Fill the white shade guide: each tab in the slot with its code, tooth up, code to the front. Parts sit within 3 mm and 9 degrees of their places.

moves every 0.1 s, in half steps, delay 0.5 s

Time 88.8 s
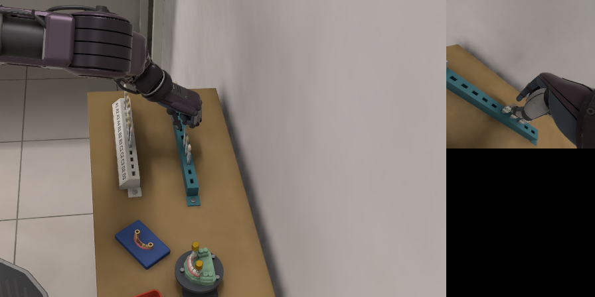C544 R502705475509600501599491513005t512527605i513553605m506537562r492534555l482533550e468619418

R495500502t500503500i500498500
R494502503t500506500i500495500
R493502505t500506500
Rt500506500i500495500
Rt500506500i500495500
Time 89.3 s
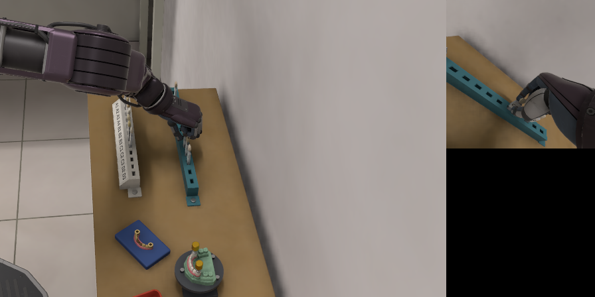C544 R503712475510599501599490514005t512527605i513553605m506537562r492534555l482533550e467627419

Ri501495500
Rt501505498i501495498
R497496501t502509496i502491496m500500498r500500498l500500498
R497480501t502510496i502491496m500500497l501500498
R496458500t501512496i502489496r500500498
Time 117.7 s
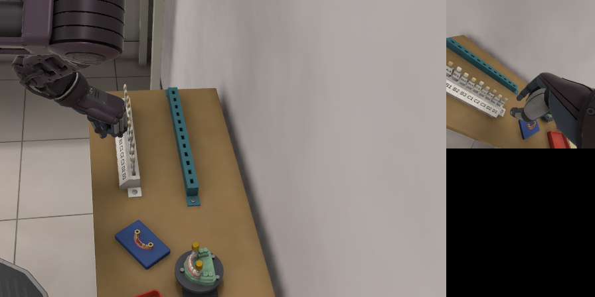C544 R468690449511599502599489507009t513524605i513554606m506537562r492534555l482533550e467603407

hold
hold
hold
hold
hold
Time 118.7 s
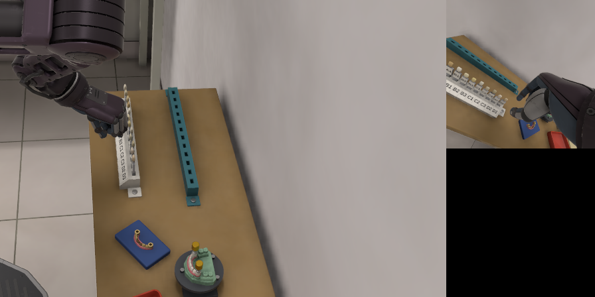C544 R467690450511599501599489507009t513524605i513554606m506537562r492534555l482533550e467603407

done
